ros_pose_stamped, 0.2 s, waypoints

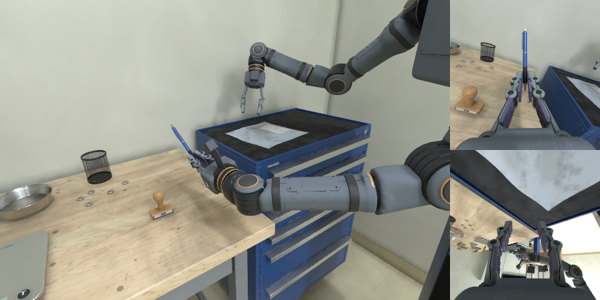R 566 -311 196, 7 47 -88, -100 -1 -9, 51. L 670 62 146, 74 -67 1, -64 -70 33, 8. Camera 447 629 416, 22 -90 -38, -97 -22 -5
right_pose: {position: {x: 0.5656, y: -0.3107, z: 0.1956}, orientation: {x: -0.698, y: 0.673, z: 0.140, w: 0.200}}
right_gripper: {position: 0.0512}
left_pose: {position: {x: 0.6703, y: 0.0620, z: 0.1458}, orientation: {x: 0.690, y: -0.142, z: 0.611, w: 0.361}}
left_gripper: {position: 0.0079}

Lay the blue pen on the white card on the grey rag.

right_pose: {position: {x: 0.6031, y: -0.2489, z: 0.2122}, orientation: {x: -0.601, y: 0.723, z: 0.227, w: 0.254}}
right_gripper: {position: 0.0443}
left_pose: {position: {x: 0.6537, y: 0.0211, z: 0.1664}, orientation: {x: 0.605, y: -0.154, z: 0.655, w: 0.425}}
left_gripper: {position: 0.0000}
